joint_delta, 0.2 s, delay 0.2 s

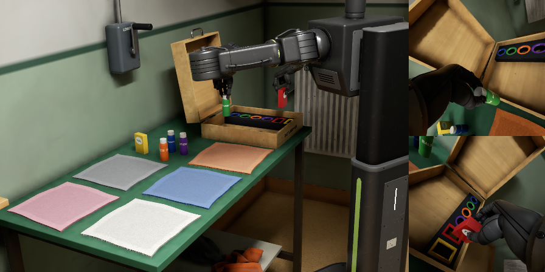R joints 85 36 -101 123 44 -65 71, 456 -27 981, 0 0 -100, 88 47 0, 17, tips 14 22 105, 20 52 106, 6 52 105, -9 36 47, -18 35 43. L joints 73 75 -82 132 50 -64 58, 454 250 1013, 0 0 -100, -99 12 0, 17, tips 13 -23 104, 20 -53 106, 5 -53 105, -9 -35 47, -18 -35 43. Torso joints 779. Base. Camera -1177 1295 1532, 82 -47 -33, -51 -86 -4

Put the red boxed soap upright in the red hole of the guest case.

R456476487446461535494485t501516496i499492498m499493497r500500500l500500500 L500500500500500500500485t502485495i499508497m500507497r500500500l500500500 B500500500
